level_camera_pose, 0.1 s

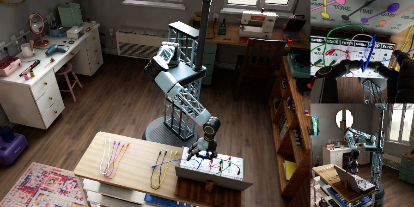R 304 1266 996, -5 100 -2, -98 -5 21, 5, tips 0 -16 157, 30 94 176, 0 12 159, -30 94 176. Base. Camera 1410, 0 63 77, 100 0 0
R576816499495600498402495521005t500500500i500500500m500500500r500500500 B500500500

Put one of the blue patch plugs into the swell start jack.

R576826499495600496402496520000t500518488i500501500m500472479r500501500
